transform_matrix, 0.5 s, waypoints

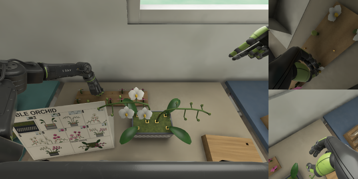R 431 -366 435, -2 55 -83, 44 -74 -50, 25, tips 15 27 124, 23 67 125, 6 67 125, -10 40 66, -21 39 60. L 540 237 58, 51 -26 -82, 85 -1 53, 1, tips 15 -39 125, 24 -56 126, 6 -54 125, -10 -41 65, -22 -39 59. Base. Head 0 54. Camera 96 -1 684, 58 0 -81, 0 -100 0
right matrix: 0.896 0.443 -0.016 0.431 0.377 -0.743 0.552 -0.366 0.233 -0.501 -0.834 0.435; gripper: 0.025; thumb: 0.015 0.027 0.124; index: 0.023 0.067 0.125; middle: 0.006 0.067 0.125; ring: -0.010 0.040 0.066; little: -0.021 0.039 0.060
left matrix: 0.144 0.847 0.512 0.540 0.965 -0.007 -0.261 0.237 -0.217 0.532 -0.818 0.058; gripper: 0.001; thumb: 0.015 -0.039 0.125; index: 0.024 -0.056 0.126; middle: 0.006 -0.054 0.125; ring: -0.010 -0.041 0.065; little: -0.022 -0.039 0.059
base: 0.000 0.000 0.000
head: 0.002 0.948

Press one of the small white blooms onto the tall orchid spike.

right middle: 0.006 0.066 0.125; ring: -0.010 0.041 0.066; little: -0.021 0.039 0.059
left matrix: 0.145 0.846 0.513 0.541 0.965 -0.007 -0.261 0.237 -0.217 0.533 -0.818 0.068; gripper: 0.000; thumb: 0.016 -0.046 0.123; index: 0.023 -0.052 0.124; ring: -0.010 -0.041 0.061; little: -0.021 -0.040 0.056
